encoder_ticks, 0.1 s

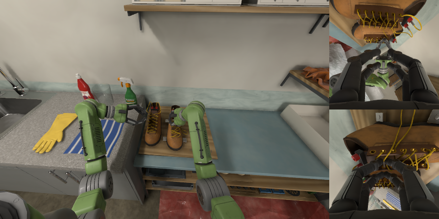R joints -13 13 33 83 49 -111 -134, 647 -8 164, 53 34 -78, -83 -1 -56, 0, tips 18 -8 147, 18 8 147, -18 5 147, -18 -6 147. L joints 21 12 34 84 117 -134 -132, 579 155 252, 35 -82 -45, 83 4 56, 14, tips 19 15 147, 18 -15 147, -18 -15 147, -18 15 147. Torso joints 668. Base. Camera 116 15 723, 74 4 -67, 6 -100 1
1905,2191,2424,2989,2606,786,526,0,18,-8,147,18,8,147,-18,5,147,-18,-6,147,2286,2187,2435,3000,3378,528,541,14,19,15,147,18,-15,147,-18,-15,147,-18,15,147,668,0,0,2048

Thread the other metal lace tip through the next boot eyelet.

1905,2194,2418,2985,2612,799,520,0,18,3,142,18,-7,140,-18,-11,139,-18,9,139,2286,2187,2435,3000,3379,528,541,14,19,15,147,18,-16,147,-18,-15,147,-18,15,147,668,0,0,2048
